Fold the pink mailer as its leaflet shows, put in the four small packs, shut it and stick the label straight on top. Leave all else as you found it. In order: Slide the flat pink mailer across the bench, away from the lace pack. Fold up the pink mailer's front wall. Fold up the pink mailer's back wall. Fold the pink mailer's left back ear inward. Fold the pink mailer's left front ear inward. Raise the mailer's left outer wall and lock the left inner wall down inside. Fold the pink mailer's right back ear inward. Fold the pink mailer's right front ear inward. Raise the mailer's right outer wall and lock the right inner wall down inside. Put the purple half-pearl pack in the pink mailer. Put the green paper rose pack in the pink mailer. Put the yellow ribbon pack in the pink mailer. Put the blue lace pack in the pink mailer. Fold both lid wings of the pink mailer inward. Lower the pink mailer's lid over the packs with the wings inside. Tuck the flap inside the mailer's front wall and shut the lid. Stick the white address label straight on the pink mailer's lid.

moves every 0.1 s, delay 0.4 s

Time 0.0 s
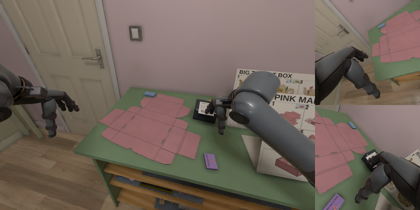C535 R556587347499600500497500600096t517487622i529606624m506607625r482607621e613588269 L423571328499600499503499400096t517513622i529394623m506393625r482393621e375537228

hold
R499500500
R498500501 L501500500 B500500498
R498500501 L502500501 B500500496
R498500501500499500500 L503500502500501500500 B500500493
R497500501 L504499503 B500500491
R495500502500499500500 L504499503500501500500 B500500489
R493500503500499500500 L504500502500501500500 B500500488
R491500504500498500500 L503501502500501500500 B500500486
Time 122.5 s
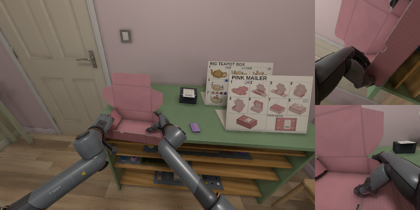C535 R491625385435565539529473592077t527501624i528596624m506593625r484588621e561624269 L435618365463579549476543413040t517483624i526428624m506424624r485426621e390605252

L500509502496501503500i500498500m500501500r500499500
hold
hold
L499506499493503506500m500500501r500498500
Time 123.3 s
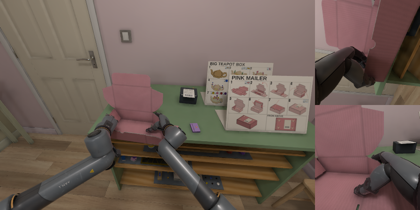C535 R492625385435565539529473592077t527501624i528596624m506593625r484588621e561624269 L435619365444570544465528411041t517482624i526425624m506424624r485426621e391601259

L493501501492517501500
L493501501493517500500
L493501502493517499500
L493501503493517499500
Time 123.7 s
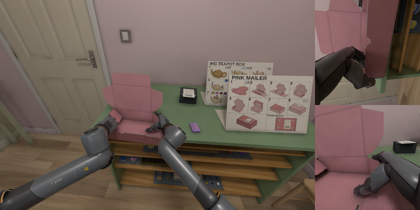C535 R491625384434565539528473592078t527500624i528596624m506593625r484588621e561624268 L434618363441567545449512415047t517485624i526422624m506421624r485421621e387596260

L494501503493517499500
L494502504493516499500
L495503505492516498500m500501501
L495503505491516497500
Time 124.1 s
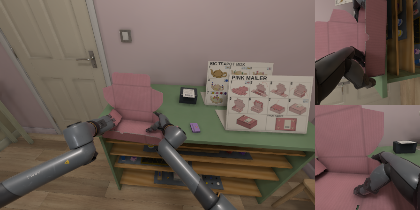C535 R491625384434565539528473592078t527500624i528596624m506593625r484588621e561624269 L432618364454572551429504430049t517486624i526421625m506420624r485421621e380585255

L495502506491516496500
L495502506491516496500m500502500
L495503507491515497500
L496503507490514497500
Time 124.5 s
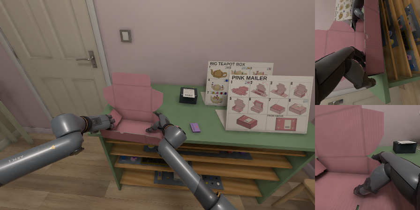C535 R491625384434565539528473592078t527500624i528596624m506593625r484588621e561624268 L430618365469579553414500449049t517486624i526421625m506420625r485421621e376573255

L497503508488513498500m500502500
L499503509486513498500e512506525
L500504509485512498500e516506531
L500504509485511499500
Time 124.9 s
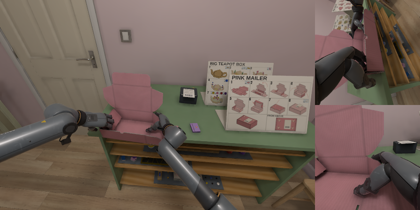C535 R491625384434565539528473592078t527500624i528596624m506593625r484588621e561624268 L429619367485587548404500471049t517486624i526421625m506420625r485421621e376563259

L499504509486511499500
L499504509486511499500
L500505510486511499500
L500506510485510499500m500501499
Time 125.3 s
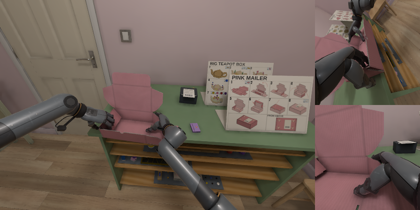C535 R491625384434565539528473592078t527500624i528596624m506593625r484588621e561624268 L430620369497595531401500489048t517486624i526421625m506421625r485421621e381565270

L500505509486509500500
L500504506492506500500
hold
hold
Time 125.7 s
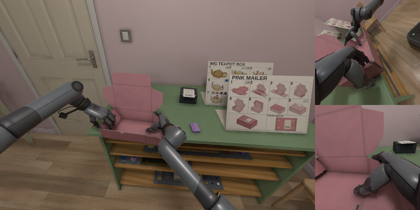C535 R492625384435565539528473592078t527500624i528596624m506593625r484588621e561624269 L430621372503599510400503507048t517486624i526421625m506421625r485421621e392568284

hold
L499502501499500501500m500501501
hold
hold
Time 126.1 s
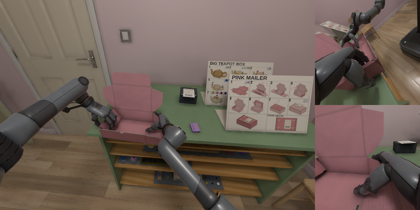C535 R491625384434565539528473592078t527500624i528596624m506593625r484588621e561624268 L431622373505600500401505514048t517486624i526421625m506421624r485421621e403568294

Lt500495500m500499500r500505500
L500504501
L501505501500500499500t500495500r500502500
Lt500495500r500499500
L500504501t500496500
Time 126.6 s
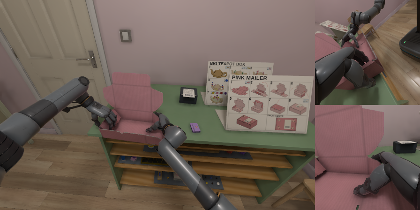C535 R491625384434565539528473592078t527500624i528596624m506593625r484588621e561624268 L431622373504600499401504514049t517486624i526421625m506421625r485421621e403568294

L500504501t500496500
L501504502t500496500
L501504502500500499500t500496500
Lt500496500
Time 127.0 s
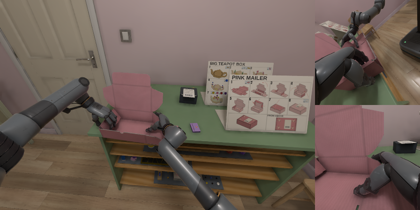C535 R491625384434565539528473592078t527500624i528596624m506593625r484588621e561624269 L431623373505600499401505514043t517480624i526421625m506420625r485423621e403568294

L499503501t500496500
Lt500496500
L499503501
Lt500497500
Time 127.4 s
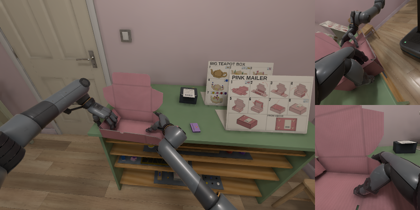C535 R491625384434565539528473592078t527500624i528596624m506593625r484588621e561624269 L431624373505600499401506514038t517475624i526421625m506420625r485422621e403569294

L498503502499500500500t500496500
L497503502499500498500t500500499
L497502502499500496500t501490496i499507499m500504499r500502499
L496502502499500495500t502479492i499514498m500508499r500504499
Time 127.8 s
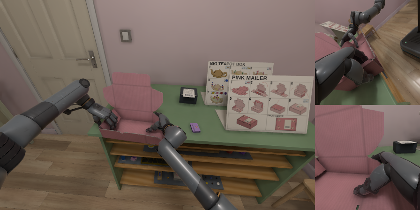C535 R491625384434565539528473592078t527500624i528596624m506593625r484588621e561624269 L431625373506600500401506514034t517471624i526421625m506420625r485422621e403569294

L496501502499500495500t503472488i499519496m500510498r500505499
Lt503476490r500505500
L500499502500500499500i499517496m500509498r500506499
Li499517496
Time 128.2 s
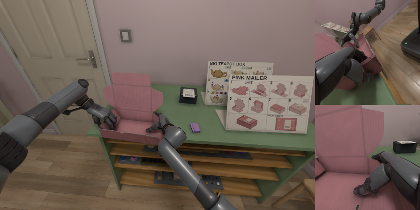C535 R491625384434565539528473592078t527500624i528596624m506593625r484588621e561624269 L431625373509600499401509514030t517468623i526421625m506420625r485421621e404569295

L500500501i499517496m500509498
hold
hold
hold
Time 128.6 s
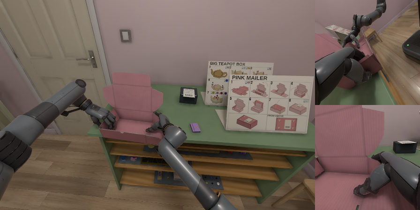C535 R492625384434565539528473592078t527500624i528596624m506593625r484588621e561624268 L430625373514599498402514514020t517461621i526425624m506424624r485424621e406570295

hold
L500499502
hold
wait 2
L501501501500499503500
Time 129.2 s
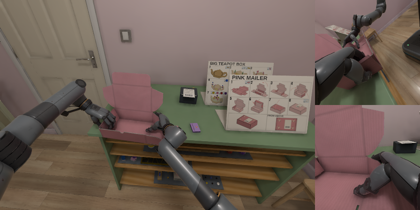C535 R492625384434565539528473592078t527500624i528596624m506593625r484588621e561624268 L430625373514599498402514514020t517461621i526426624m506424624r485424621e406570295

L501502501501499507500
L501502500501500508500
L501503500501500508500
L501504500501500509500t503477490i499516497m500509498r500504500
L501505500501500509500e496495499
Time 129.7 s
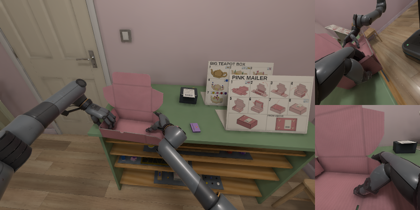C535 R492625384434565539528473592078t527500624i528596624m506593625r484588621e561624268 L430625373511599498402512514020t517462621i526426624m506424624r485425620e405570295

L500506501500500506500
L499506501t504475489m500506499r500503500
hold
hold
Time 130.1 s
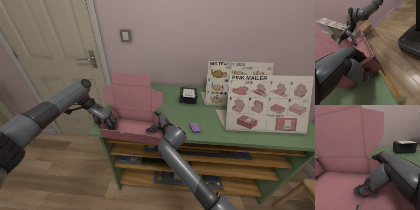C535 R491625384434565539528473592078t527500624i528596624m506593625r484588621e561624269 L430625373499600500401499514019t517462622i526427624m506426624r485426620e403569294

L500504501499500500500t502486495i500507499m500503499r500502500
L501503501499500498500t499500500i500501500m500501500r500500499
L502501501499500496500t500501500i500499500m500499500r500499500
L502498501499500496500
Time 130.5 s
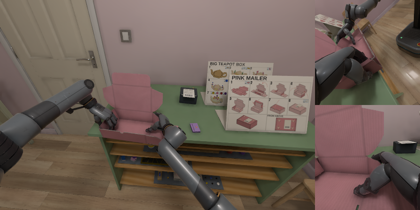C535 R491625385434565539528473592078t527500624i528596624m506593625r484588621e561624269 L430625373495600501401495514019t517463622i526428624m506427624r485427620e402568294

L502492501499500494500
L502485501499500492500
L501483501499500493500t500495499
L500487501499500496500t500493498
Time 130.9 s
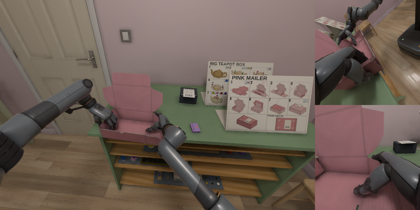C535 R491625384434565539528473592078t527500624i528596624m506593625r484588621e561624268 L431625373499600500401499514025t517468623i526427624m506426624r485426620e403568294

L499489502499500497500t501492498i500502500r500502500
L498490501499500497500t501491497r500503500
L499494501t501491497r500504500
Lt501491497r500503500
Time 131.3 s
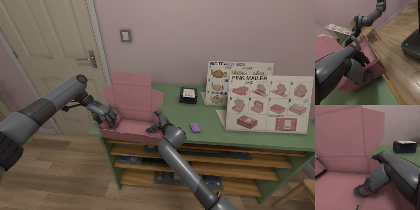C535 R492625384434565539528474592078t527500624i528596624m506593625r484588621e561624268 L432619373509600499401509514028t517470624i526426624m506425624r485426620e403567294

Lm500501500r500502500
Lt501492498r500503500
L501500501i500502499
Lt500502500i500499500m500502500r500500501
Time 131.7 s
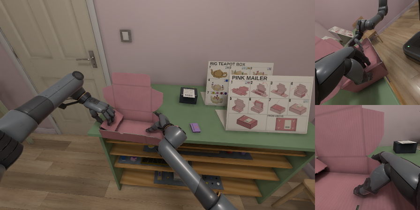C535 R492625384434565539528473592078t527500624i528596624m506593625r484588621e561624269 L431616373512599498402513514024t517466623i526426624m506425624r485429621e403566294

Lt500504501m500504501r500499500
L500501501t500504501m500501501
Lt501497499i500502500r500502499
Lt501493499i500503500m500499500r500501500
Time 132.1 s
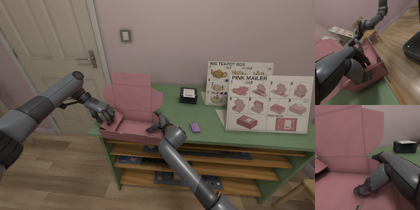C535 R492625384434565539528473592078t527500624i528596624m506593625r484588621e561624269 L431616373512599498402513514023t517466623i526427624m506426624r485430621e403566294

hold
Li500502500m500501499
L499501502t500495499i500502500m500503499r500501500
Lt500494498i500503499
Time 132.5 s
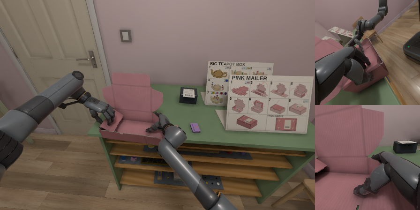C535 R491625384434565539528473592078t527500624i528596624m506593625r484588621e561624269 L431615373512599498402513514026t517470623i526427624m506427625r485430621e403566294

hold
Lm500503499r500501500
Lt501493498i500502500
L500501501t501492498i500503500m500504499r500502500
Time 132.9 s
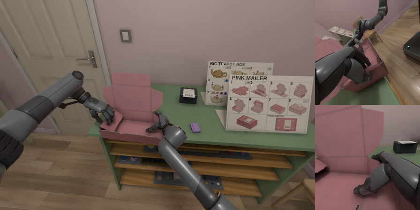C535 R491625384434565539528473592078t527500624i528596624m506593625r484588621e561624269 L431615373512599498402513514023t517467623i526428624m506426624r485430621e403566294

Lt501491498
Lt501490497i500504499
Lt501490497i500504499r500502499
Lt501489496i500505499m500504499r500503499
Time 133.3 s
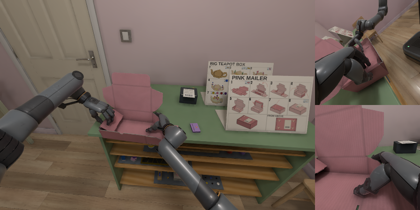C535 R491625384434565539528473592078t527500624i528596624m506593625r484588621e561624269 L431615373512599498402513514022t517467623i526430624m506427624r485431621e404566295

Lt501488496
L501502501r500502500
Lm500503500
hold
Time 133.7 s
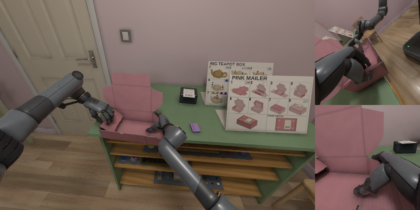C535 R491625384434565538528473592078t527500624i528596624m506593625r484588621e561624269 L431615373512599498402513514019t517466623i526431624m506428624r486432621e403566294

Lr500502499
Lr500503499
L500502500501498500500t501494499i500502500m500501500r500501500
L501502498502494499500t500499500i500499500m500499500r500500501
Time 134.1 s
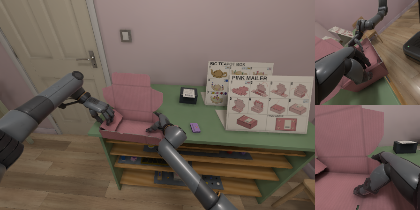C535 R492625384434565539528473592078t527500624i528596624m506593625r484588621e561624269 L431615373513599498402513514018t517465623i526432624m506429624r486432621e403566294

L501502496503490497500t500501500r500499500
L500502496505487495500i500498500m500498500r500498500
L499502497506486494500t501500499e473503473
L499501498506485494500
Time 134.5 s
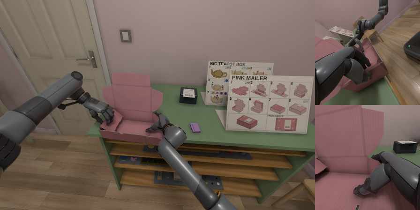C535 R491625384434565538528473592078t527500624i528596624m506593625r484588621e561624269 L431615373513599500402513512019t516466623i525432624m506429624r486433621e402566293

L500500499506485494500t501498499
L500499499505485493500t502497500
L499499500503485493500t502496500
L499499501501485493500t502495499r500501499
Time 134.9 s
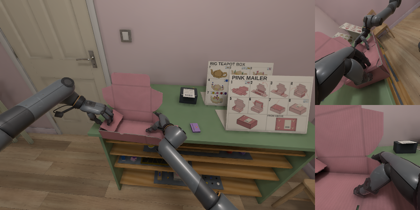C535 R491625384434565538528473592078t527500624i528595624m506593625r484588621e561624269 L431615372519598511402519494024t515469623i526430624m506427624r485430621e391568283

L500499501500486493500t502494499i500501500m500501500
L500500501500488493500t503493498i500502500r500502499
L500502501499492495500i500503500m500502499r500502500
L500505501498497497500t503492498i500503500e499498499
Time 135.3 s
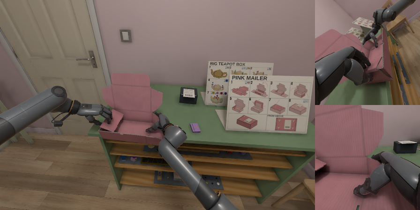C535 R492625384434565538528473592078t527500624i528595624m506593625r484588621e562624269 L431614371524595522408529473026t516470624i526430624m506426624r485429621e383569272

L501508501497500498500
L501510501497501499500t503491498
L501511501497501500500m500502500
R502511503 L501511501497501500500t503491498
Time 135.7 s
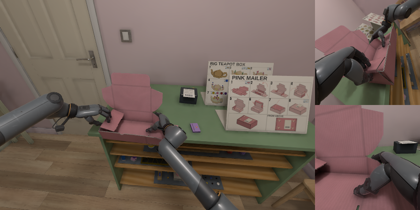C535 R492625384434565538528473592078t526500624i528595624m506593625r484588621e562624269 L431614372528592526416537460024t516470623i525432624m506426624r485430620e380569267

Lt503490498i500501500r500503501
Lt504490497
hold
Lt498510500i500499500m500501500r500501500
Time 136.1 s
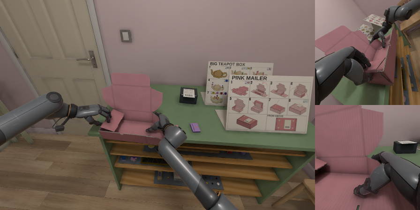C535 R492625385434565538528473592078t526500624i528595624m506593625r484588621e561624269 L431614372530592525417538460023t516469623i525433624m506427624r485429620e380569268

Lt498512501i500499500
Lt497516502m500499500r500499500
L501511501t497516501i500501500m500499500
Lt497516500i500501500r500499501
L500510501t497516499m500501500
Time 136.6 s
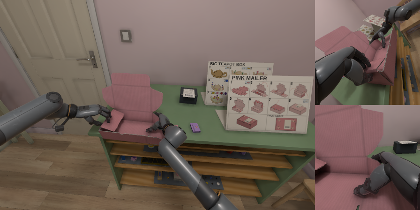C535 R492625385434565539528473592078t526500624i528595624m506593625r484588621e561624269 L431614372531592525417539461026t515472623i525433624m506427624r485430620e380569268

Lt498514498r500499501
Lt498512498
Lt499510498
R502511503 Lt499508499
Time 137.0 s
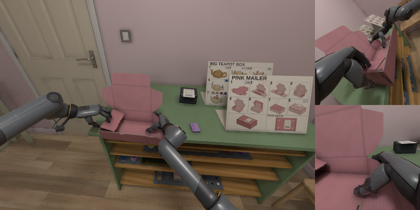C535 R491625385434565539528473592078t526500624i528595624m506593625r484588621e561624269 L431614372531592525417539460046t512492624i525433624m506426624r485430620e380569268

Lt499507498
Lt499507498
Lt499507498m500502500
hold
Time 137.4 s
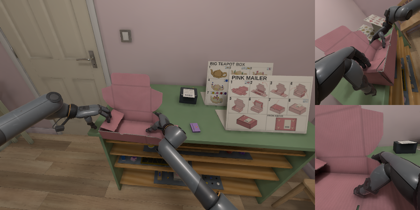C535 R491625385434565539528473592078t526500624i528595624m506593625r484588621e561624269 L431614372531592525417539460061t510507622i525433624m506426624r485430620e380569268

Lt499508496
hold
Lt499507497r500498501
Lt499506497
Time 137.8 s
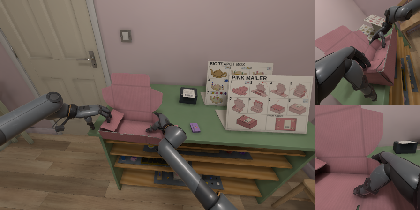C535 R491625385434565539528473592078t526500624i528595624m506593625r484588621e561624269 L431614372531592525417539460070t508516620i525433624m506426624r485430620e380569268

Lt499506497
Lt499506497
Lt499505497m500503499
hold
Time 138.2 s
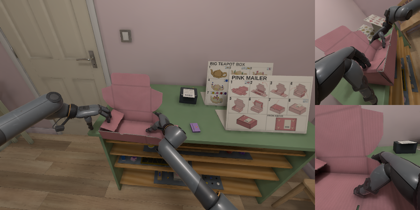C535 R491625385434565539528473592078t526500624i528595624m506593625r484588621e561624269 L431614372531592525417539460075t508521618i525433624m506426624r485430620e380569268

hold
L502507500497496502500t500504498
L504505498497492504500t500503498
L505505495498490504500r500498501
L505505492499488504500m500502500
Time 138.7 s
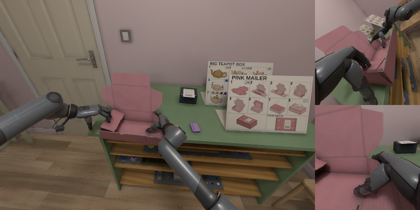C535 R491625385434565539528473592078t526500624i528595624m506593625r484588621e561624269 L431614372531592525417539460080t507526615i525433624m506426624r485430619e380569268

L504505490499488504500m500501500r500501500
L504504491499488504500m500499501r500503499
L503506495498487504500
L503506499498487504500m500501500
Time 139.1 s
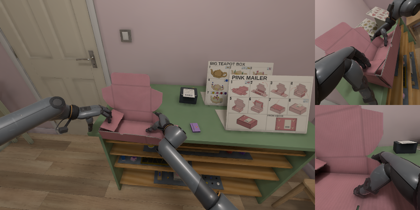C535 R491625384434565538528473592078t526499624i528595624m506593625r484588621e561624269 L432614370524593527421535449082t507529613i525433624m506427623r485427620e378565264

L502506501499492503500r500503500
hold
Lr500502500
hold
